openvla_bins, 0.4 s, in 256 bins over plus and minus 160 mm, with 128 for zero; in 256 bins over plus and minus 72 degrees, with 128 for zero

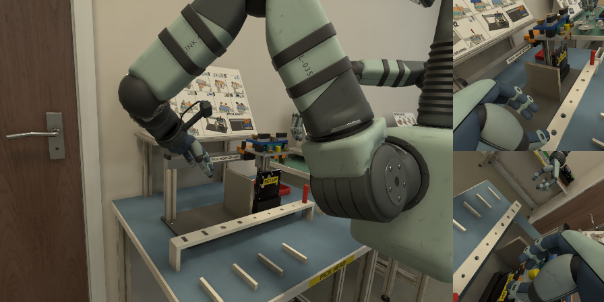R 245 -45 823, -5 98 21, -89 5 -46, 26, tips 12 20 105, 20 59 106, 6 59 105, -9 34 55. L -40 44 583, 53 82 23, 10 21 -97, 24, tips 12 -21 104, 19 -58 105, 5 -58 105, -8 -34 55. Base. Camera 401, 5 -98 -21

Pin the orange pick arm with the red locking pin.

140 191 142 129 116 126 81 128 128 128 128 128 128 128 128 128 128 128 128 128 128 128 128 128 128 76 128 128 128 128 128 128 128 128 128 128 128 128 128 128 128
